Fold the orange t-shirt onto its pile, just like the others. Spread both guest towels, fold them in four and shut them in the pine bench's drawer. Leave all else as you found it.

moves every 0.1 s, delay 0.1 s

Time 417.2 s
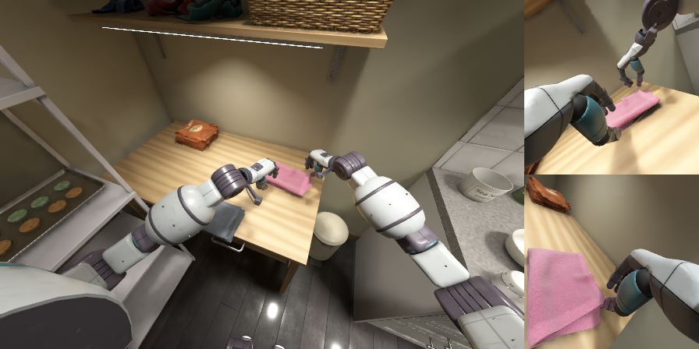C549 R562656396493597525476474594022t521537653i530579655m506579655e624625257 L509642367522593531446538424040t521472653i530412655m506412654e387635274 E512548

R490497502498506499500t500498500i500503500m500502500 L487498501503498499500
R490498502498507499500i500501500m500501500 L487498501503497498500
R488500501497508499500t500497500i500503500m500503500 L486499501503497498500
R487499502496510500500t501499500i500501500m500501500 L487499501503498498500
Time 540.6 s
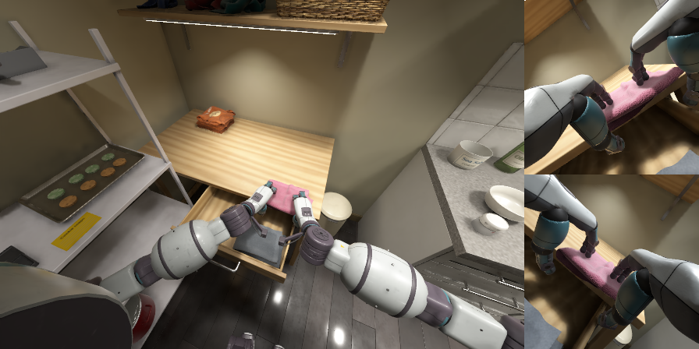C549 R540670346503590543506457590087t521505653i530612655m506612655e635624236 L509670359521589540459545421083t521493653i530390655m506390654e387641257 E512548

R505500502t500497500i500503500m499503500 L501500504499499501500t500502500i500497499m500499500
R507500503498498500500 L502500504m500498500
R507501502498498500500t500497500i500503500m499503500 L501501504499499500500t501502500i500497500m499497500
R507500503498498500500t500498500i500502500m500503500 L501501504499498500500i500499501
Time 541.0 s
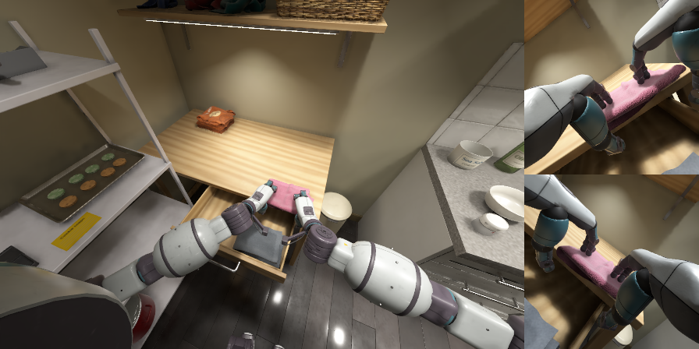C549 R542670347502591542503458591092t521502653i530615655m506615654e637622236 L509670360520590539459544420086t521495653i530387654m506388654e388641258 E512548

R506501502498498500500t500498500i500503500m500504500 L501500504t500503500i500499501m500497500
R506500503 L501500504499499501500t500502500
R504500501500499500500t500501500i500499500m501500500 L501500503500499500500t500499500i500502500m500501500
R501501498502499500500t500506501i500495501m500497500e504497498 L500500500502499499500t500499500
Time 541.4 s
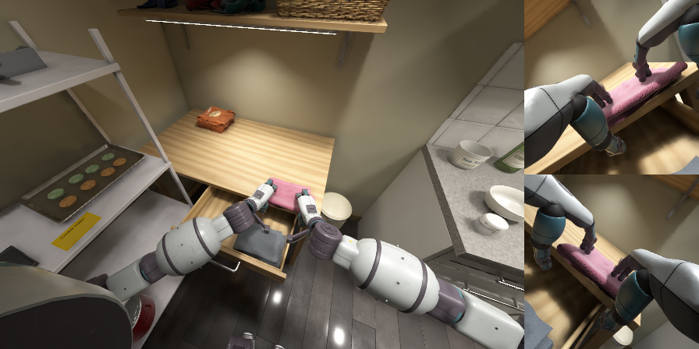C549 R544670348501592540501460592098t521500653i530618655m506618654e640619237 L509670361519590539460543419091t521497653i530386655m506386654e390642259 E512548

R498501496504498500500t500502500i500499500m500499500 L499501497504498499500t500497500m500503500
R497501495505498500500t500503500i500496500m500496500 L499501496505498499500m500501500
R497501495505498501500t500503500m500495500 L500501496504499498500t500491500i500506500m500503500
R498501495505499501500t500504500i500495500m500495500 L500501497504499498500t500498500i500503500m500503500
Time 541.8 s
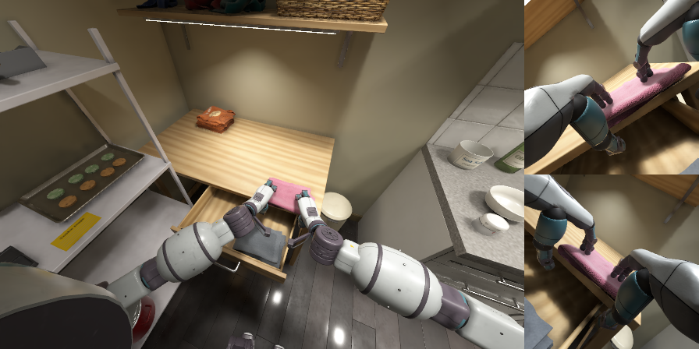C549 R544670347500589545499455589091t521504653i530615655m506616654e641619235 L509670361519588544463548420086t521495653i530388655m506388654e391644255 E512548

R498501496505499500500t500504500i500495500m500495500 L499502497505499498500t500497500i500504500m500505500
R497501495505499500500i500495500m500495500 L499503496505498498500t500497500i500503500m500502500
R498501495505498500500t500503500i500495500m500495500 L499502496505498498500t500490500i500507500m500503500
R498501495505498500500t500503500i500495500m500495500 L500501496504498498500t500499500i500503500
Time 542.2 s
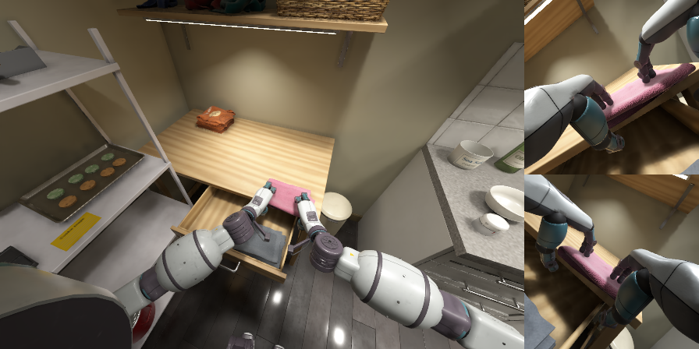C549 R543670345499586551498449586081t521508653i530609655m506610654e640620231 L509671360521584549466554423077t522489653i530393655m506391654e392646248 E512548

R498501496505499500500t500503500i500495500m500495500 L500502496504499498500t500499500i500503500m500505500e504504485
R498502495505499500500t500503500i500495500m500495500 L500502497505499498500t500498500i500503500m500501500e505505485
R497501496505499500500t500506500i500495500m500495500 L499502497505499498500t500491500i500506500m500502500
R498502495505498500500t500504500i500495500m500495500 L499502497504498498500t500499500i500502500m500502500
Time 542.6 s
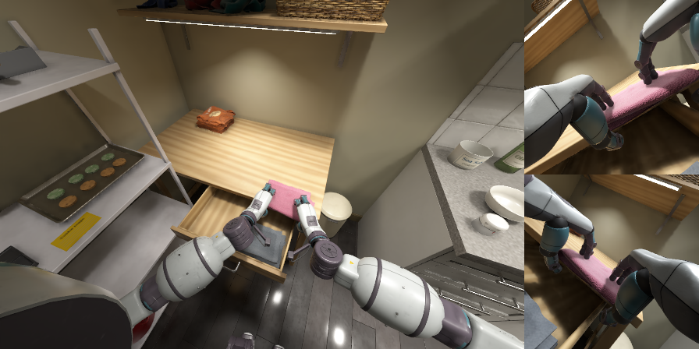C549 R542670343498582557496443582072t521511653i530603655m506604655e640622227 L509671358522581555469559426069t522485653i530397655m506394654e394648242 E512548

R498500497504499501500t500504500i500495500m500495500 L499501497503498499500t500499500i500502500
R500501498t500503500i500496500m500496500 L500501498502499499500t500504500i499500500m500503500
R500500500501500500500t500503500m500497500 L500500500501500500500i500501500m500503500
R500501500t500504500i500496500
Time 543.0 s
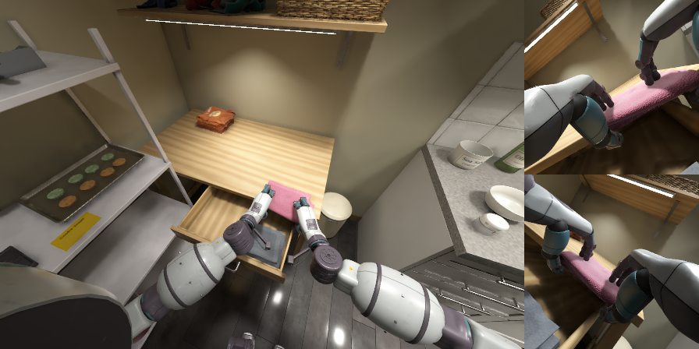C549 R541670342496579561496439579063t521516653i530599655m506599655e640623225 L509671358523578558471563427065t521483653i530399655m506396655e397650236 E512548

Rt501513499i500490499m500495499
R499501500t501518497i500487498m500493498
R497500501t501512498i500490499m500493499 L497500501i500499500
R494501503t500504500m500494500 L494500503
